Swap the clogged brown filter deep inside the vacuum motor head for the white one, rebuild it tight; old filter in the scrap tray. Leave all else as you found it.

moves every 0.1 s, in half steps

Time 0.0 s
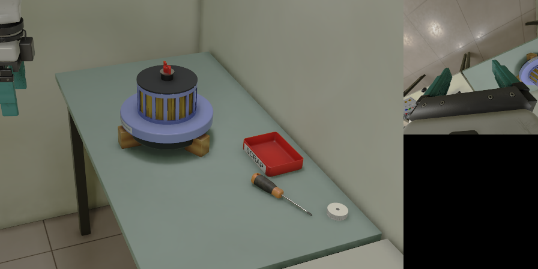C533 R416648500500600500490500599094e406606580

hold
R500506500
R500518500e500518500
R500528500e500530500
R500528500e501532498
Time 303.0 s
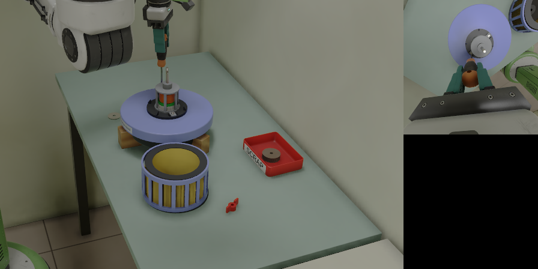C533 R478685644505600500488500401030e409621595

R501508503500434500500
R500514500
R500510500500496500500
hold
R500506500
hold
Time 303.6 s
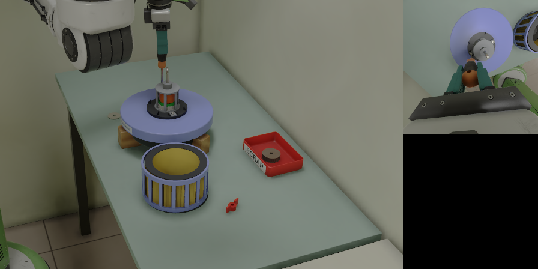C533 R478686644505600500508500400030e409621595

R500506500500508500500
R501506498500546500500e502504501
R499506497500588500500
R499506497501608498500e505500504
R499506497500612500500
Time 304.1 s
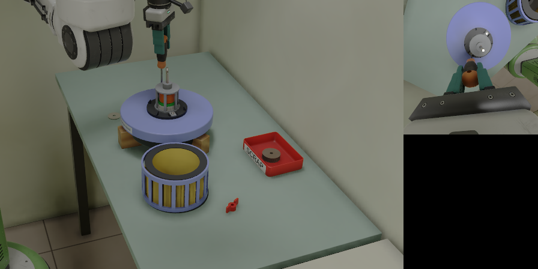C533 R478686643505600498457500410030e410622595

R499506497500614500500
R498506499500614500500e509504505
R496506499501612498500
R498506499501612498500e507496504
R498506499500614500500
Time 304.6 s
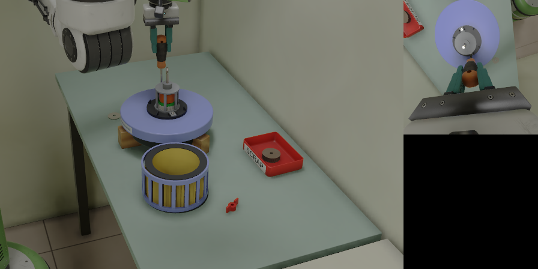C533 R477686643501600495401500490030e412621596

R498506499502614501500
R498506499501612498500e502502501
R497506501501612498500
R499506502500614500500e501494503
R499506502500614500500
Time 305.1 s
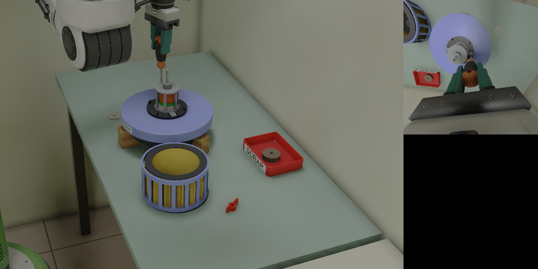C533 R477686643496600497440500580030e413620597

R499506502500612500500
R499506502501612498500e494498498
R501506503501614498500
R501506503500610500500
R500500500500496500500e498502499
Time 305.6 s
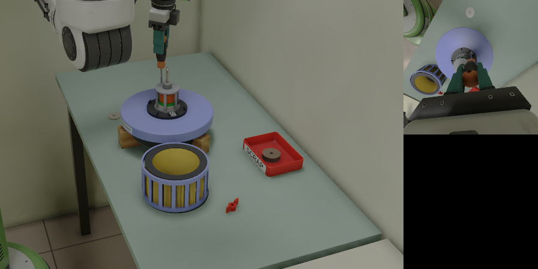C533 R477686644495600502534500594030e413620596

Re499500502
hold
hold
hold
R500502500500512500500
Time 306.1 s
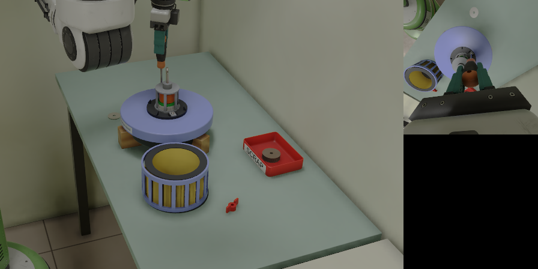C533 R477686644495600501516500599030e413620596

R500504500500526500500
R500506500500532500500
R502506501500532500500
R500506500500522500500
hold
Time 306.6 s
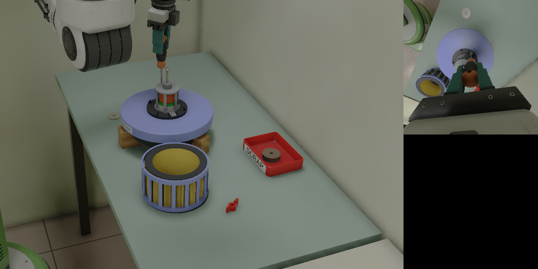C533 R477686644495600502537500593030e413620596

hold
hold
hold
Re500494500
Re500490500
Re502490501
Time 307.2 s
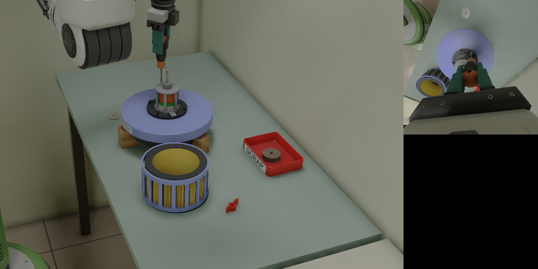C533 R477686644495600502537500593030e412619596

hold
Re502494501
hold
hold
hold
hold
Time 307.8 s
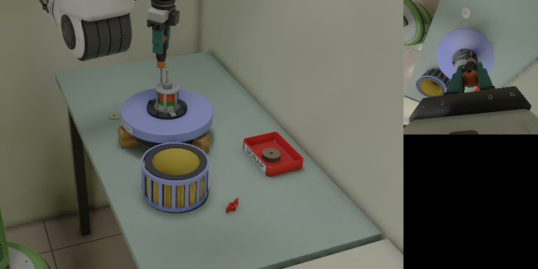C533 R477686644495600502537500593030e413617596

hold
Re500510500
Re497526497
hold
hold
hold
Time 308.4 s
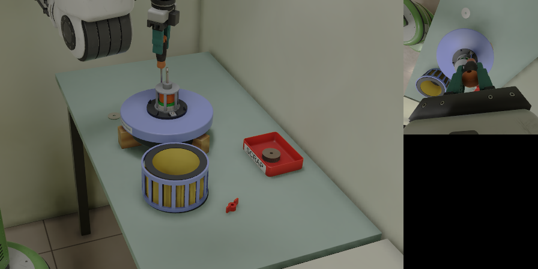C533 R477686644495600502537500593030e412620596

R500502500500494500500
R500500500500488500500
R500494500500490500500
R500488500
R500478500
